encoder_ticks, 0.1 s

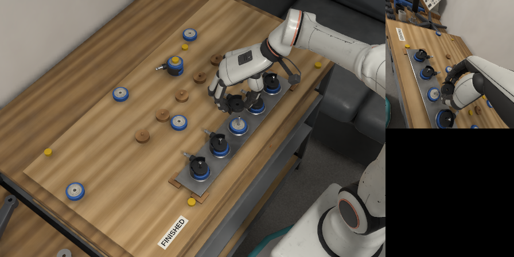R joints 22 -6 121 24 66 -106, 504 -39 123, 0 0 -100, 71 71 0, 42, tips 22 34 177, 34 97 178, 9 98 178, -14 60 79, -31 59 72. Torso joints 379. Base. Camera 5 650 1190, 40 -41 -82, -72 -69 -1
2299,1984,3424,2319,2797,836,42,22,34,177,34,97,178,9,98,178,-14,60,79,-31,59,72,379,0,0,2048

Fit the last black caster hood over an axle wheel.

2299,1972,3446,2326,2785,839,27,23,49,173,33,90,176,9,89,175,-14,61,79,-30,59,72,379,0,0,2048
